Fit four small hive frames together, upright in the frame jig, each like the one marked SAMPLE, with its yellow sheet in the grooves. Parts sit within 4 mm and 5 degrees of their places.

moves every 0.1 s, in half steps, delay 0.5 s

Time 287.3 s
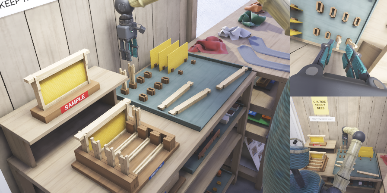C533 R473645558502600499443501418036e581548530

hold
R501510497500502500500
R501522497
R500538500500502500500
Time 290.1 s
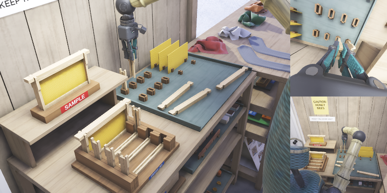C533 R475638554502600499441501419009e586542528

R525496388e514462468
R520496386e505464463
R515496386e498464461
R511496386e493468459
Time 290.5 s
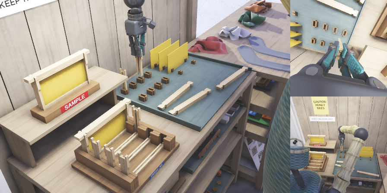C533 R486631534501600500441501419009e597529523

R506496386e488470457
R505496386e484472454
R502496385e482474453
R503498387
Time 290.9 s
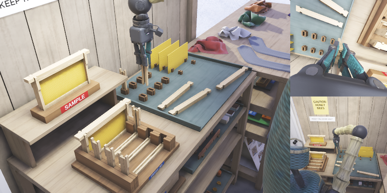C533 R491630511502600500441501419009e598521515

R503502387
R504510389
R500518397e470488456
R501532428
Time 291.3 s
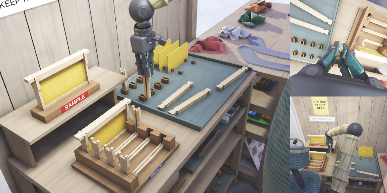C533 R492629486502600500441501419009e595514504

R500542461
R502540484
R500528496
R499516498
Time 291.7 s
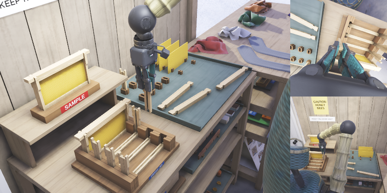C533 R493631463502600501441502419009e589509492

R499508498
R500502500
hold
hold
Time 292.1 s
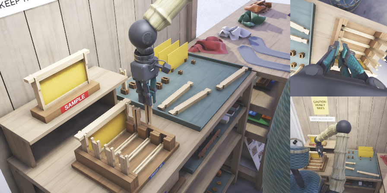C533 R493639457502600500441501419009e584511489

hold
R501502497
R501506497
R501510497
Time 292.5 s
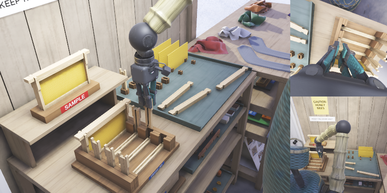C533 R493640457502600500441501419009e583511489

R502514499
R500520500
R500524500
R499536498e481514506
R500544500
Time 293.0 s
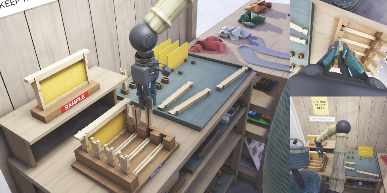C533 R493641457502600500441501419009e583511489

R500540500
R500528500
R501518497
R501516497
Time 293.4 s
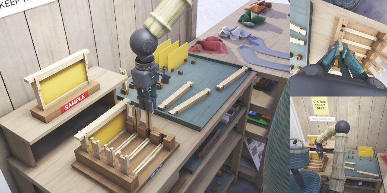C533 R493646457502600500441501419009e579513489

R500510500
hold
hold
R500502500500500500526
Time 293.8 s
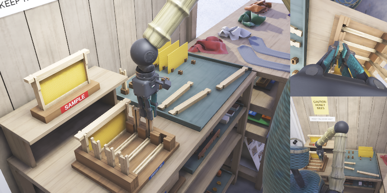C533 R493654457502600500441501419009e575515489

hold
R500500500
hold
R500492500
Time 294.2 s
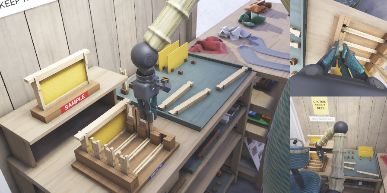C533 R493655457502600500441501419009e575516488

R500482500
R500462504
R498440516e539486518
R495434539
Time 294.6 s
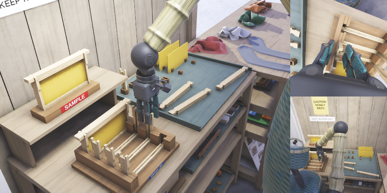C533 R493656457502600500441501419036e575516489

R491448569
R488466593
R486482602
R485492605e520526555
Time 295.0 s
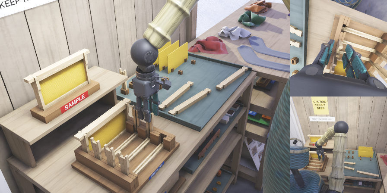C533 R493650458502600500441501419036e580513490

R485496605e517530554
R483496606e512528547
R482496604e508528542
R478496604e504530538
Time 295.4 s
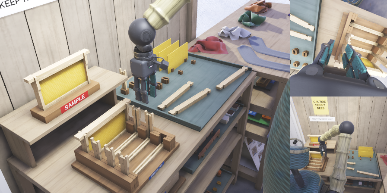C533 R491639474502600499441501419036e587515500

R473496602e497532534
R468496601e490534533
R462496598e482536528
R453496593e471540524
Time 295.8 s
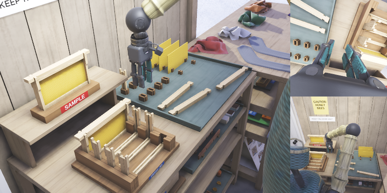C533 R487638497502600499441500419036e590522511

R445498588e460544518
R439504584e452550515
R436512578e446554511
R448524560e449550509
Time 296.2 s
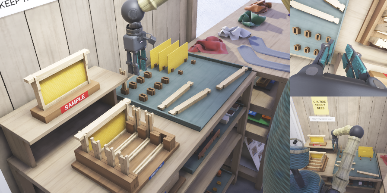C533 R481637519502600499441500419036e589530519

R467540534e464540507
R484542514503500501500e478526505
R495530502e488514503
R497518499
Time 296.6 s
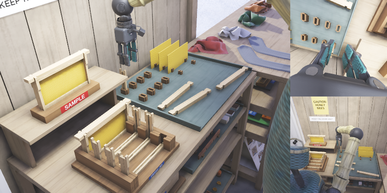C533 R470638538503600499441500419036e579541523

R498510496
hold
hold
hold
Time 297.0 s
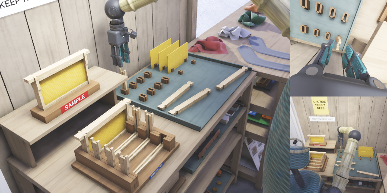C533 R463645546503600499441501419036e573547524

hold
R500510500
R503522501
R503538501
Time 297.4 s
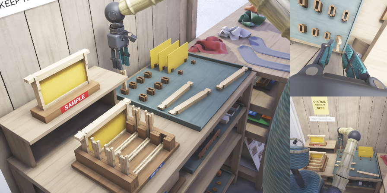C533 R463647545502600499441501419036e573548524

R500546500
R500540500
R500528500
R502512499
hold
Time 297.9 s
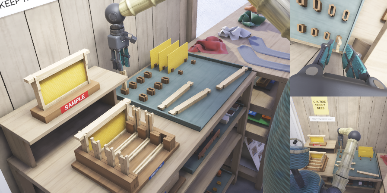C533 R463650545502600499441501419036e572549525

R499498498
R499498498500500500464
hold
hold
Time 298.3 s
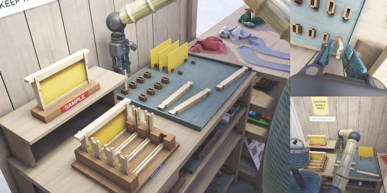C533 R464658546503600499441501419036e570552525

hold
hold
hold
R500486500e506500504
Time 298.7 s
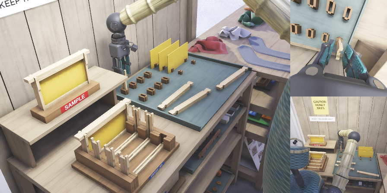C533 R464658545502600499441501419024e571552525

R500470500
R502448499
R504430494
R514424483
R529430467e539452489
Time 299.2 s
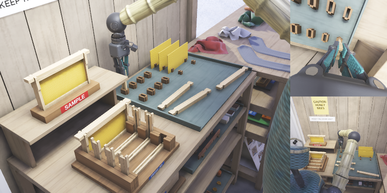C533 R464658545502600499441501419009e571552525

R549452448e551448493
R563474431e558444492
R570486421e559446489
R575490417e560448487
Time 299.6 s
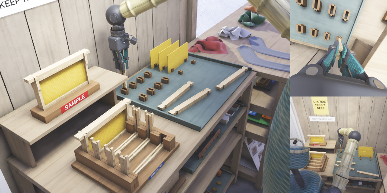C533 R464646545502600500441501419009e575545523

R576490419e558452483
R576488419e557452481
R572488416e554456478
R568490411e548458475
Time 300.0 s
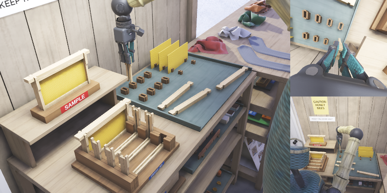C533 R475637533502600500441501419009e587532521

R562490407497498499500e542460471
R556488403e534462468
R548488400e523464464
R539488395e513466459
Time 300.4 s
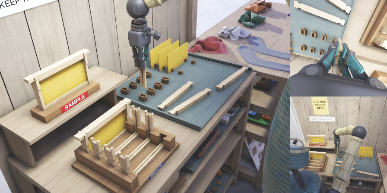C533 R492635516502600500441501419009e600522516

R522490392e498470455
R510490389e484472450
R495490389e471476449
R484494389e461482445
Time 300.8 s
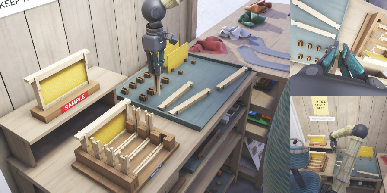C533 R505632496501600500441501419009e607513509

R480506395e452488447
R480516404498500501500e450492450
R484530433e452500466
R490544463
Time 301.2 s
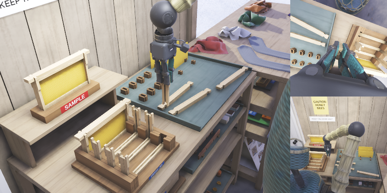C533 R509630473502600500441501419009e605506497

R496542486
R498528496
R499514498
R499506498
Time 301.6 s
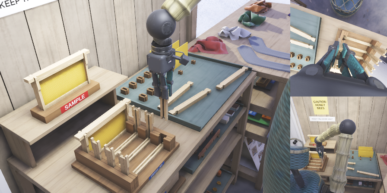C533 R505632451502600501441502419009e595504486

hold
hold
hold
R500504500
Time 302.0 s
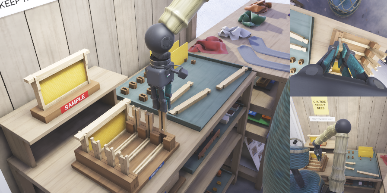C533 R505640449502600500441501419009e590506485

R500510500
R500514500
R500514500
R502518499
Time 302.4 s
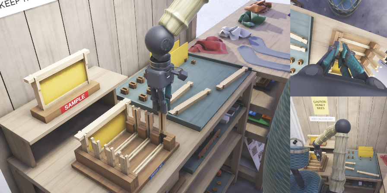C533 R504640449501600500441501419009e590506485

R502524499
R500536500e477514502
R500544500
R499540498
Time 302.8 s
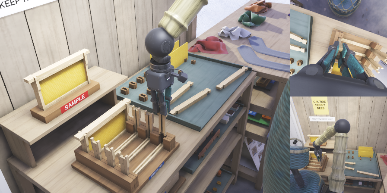C533 R504643449501600500441501419009e588506485

R499528498
R500520500
R500516500
hold
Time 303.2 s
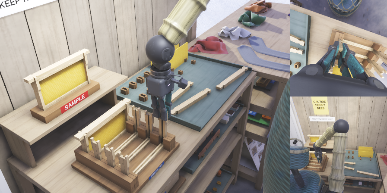C533 R505650449502600500441501419009e583509484

R500502500
hold
hold
R500502500500500500524
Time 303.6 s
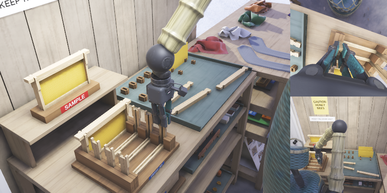C533 R505655449501600500441501419010e579510483

hold
hold
hold
R499492498
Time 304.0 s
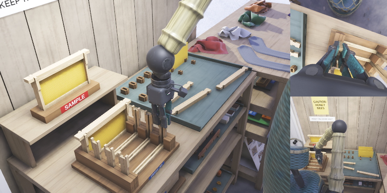C533 R505655449501600500441500419009e579510483

R500480500
R501458508500498500500
R504434520500494500500e554488533
R509428544500488500500
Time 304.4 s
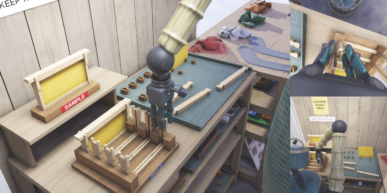C533 R505656449501600500441500419034e579510483

R515438574500480500500
R518454595500474500500
R520472605500470500500e567526586
R521486611502468499500e561534589
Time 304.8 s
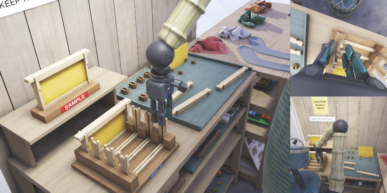C533 R505647450501600500443501418034e586508486

R521496611502470499500e555538581
R520500609502470499500e554540572
R520504609502468499500e552542569
R521506611502468499500e552544562
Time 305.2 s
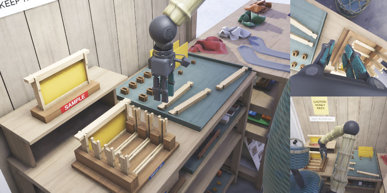C533 R508636469501600499459500409034e602510503

R521506611502470499500e552544558
R522508610502470499500e550546554
R521506611502468499500e547546551
R520506609502468499500e544544546
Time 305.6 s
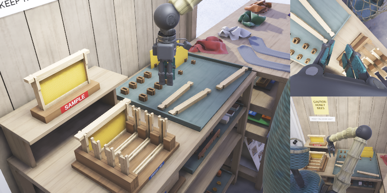C533 R513636493501600499481500402034e614519520

R521506611502470499500e543544542
R521508611502470499500e538544538
R520506609503470501500e535544535
R520506609503470501500e532542532
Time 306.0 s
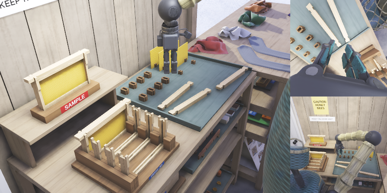C533 R518637517502600499504499400034e626530532

R521506611502468499500e528542529
R520506609502468499500e522542525
R520506609502470499500e519540524
R520504609502470499500e514536522
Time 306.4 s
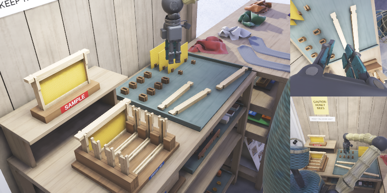C533 R522638541502600499527499404034e635540541

R520504609503470501500e509536520
R520508609503470501500e504536518
R520510609502470499500e499534518
R520514609504468498500e493534518
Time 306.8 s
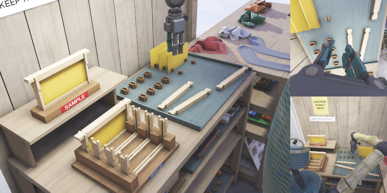C533 R527639565502600499548498413034e640549547

R519520607504470498500e488536516
R516528591502474499500
R511538565503482501500
R505540535503490501500
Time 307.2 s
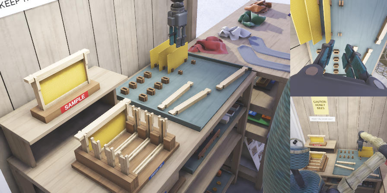C533 R531641589502600499567497426034e641557551

R500534511
R497520499
R498510496
R499504498
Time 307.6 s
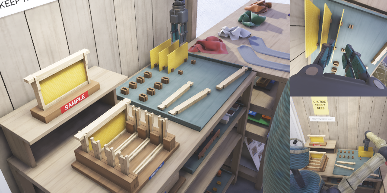C533 R535647608503600499580497440034e639565555

hold
hold
hold
hold
